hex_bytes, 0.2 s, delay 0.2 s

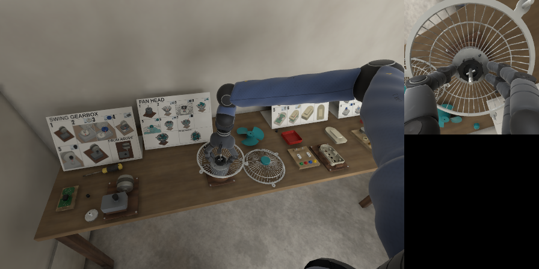R 86 758 590, -2 100 0, -95 -2 31, 66, tips 0 -45 177, 15 43 178, -15 43 178. Base. Camera 888, 0 71 71, 100 0 0

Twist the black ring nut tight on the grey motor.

7F47F680380881736E91C800800800800800800800800800800800800
